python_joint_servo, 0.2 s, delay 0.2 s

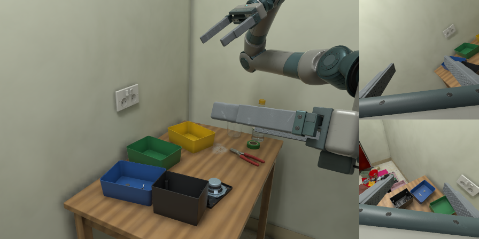R joints 27 80 38 142 -85 97 46, 415 -425 1258, 83 10 -54, 10 -99 -4, 128. L joints 40 18 -3 135 -111 80 -24, 566 69 1187, 51 -85 -11, -80 -43 -42, 128. Torso joints 672. Camera 784 441 1351, -26 -89 -37, -96 28 1
right.servo_j([0.478, 1.399, 0.666, 2.471, -1.481, 1.699, 0.802])
right.gripper.move(0.128)
left.servo_j([0.700, 0.312, -0.056, 2.351, -1.944, 1.394, -0.412])
left.gripper.move(0.128)
torso.move(0.672)

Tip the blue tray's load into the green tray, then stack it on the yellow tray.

right.servo_j([0.480, 1.419, 0.662, 2.459, -1.473, 1.687, 0.801])
left.servo_j([0.713, 0.313, -0.058, 2.351, -1.944, 1.398, -0.400])
torso.move(0.716)
